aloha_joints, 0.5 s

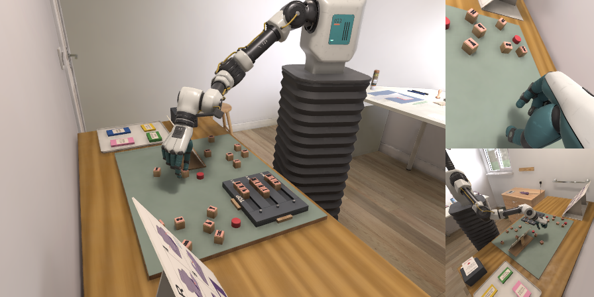R joints 10 49 71 40 -51 13, 451 -623 78, -1 0 -100, 91 -41 -1, 18, tips 15 24 124, 15 71 126, 6 43 74, -10 40 66, -21 39 59. Torso joints 436. Base. Camera 1236 -579 534, -89 9 -44, 9 100 2
[0.181, 0.858, 1.235, 0.699, -0.897, 0.224, 0.19, 0.015, 0.024, 0.124, 0.015, 0.071, 0.126, 0.006, 0.043, 0.074, -0.010, 0.040, 0.066, -0.021, 0.039, 0.059, 0.436, 0.000, 0.000, 0.000]

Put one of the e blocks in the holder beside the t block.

[0.157, 1.030, 0.999, 1.168, -0.789, -0.244, 0.19, 0.015, 0.023, 0.124, 0.015, 0.070, 0.126, 0.006, 0.044, 0.074, -0.010, 0.040, 0.066, -0.021, 0.040, 0.059, 0.436, 0.000, 0.000, 0.000]
